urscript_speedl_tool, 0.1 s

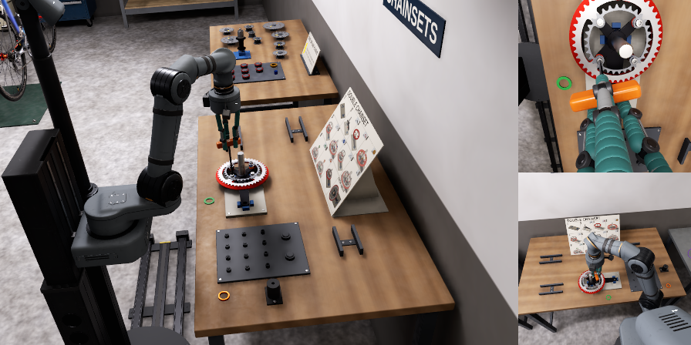R -147 881 1463, 0 100 1, 66 0 75, 27. Base. Camera 1070, -3 57 82, 100 5 0

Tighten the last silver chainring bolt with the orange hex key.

speedl(in_tool([0.002, -0.006, 0.000, 0.02, 0.00, 1.69]), a=5)
rq_move(254)
set_base([0.000, 0.000, 0.00])
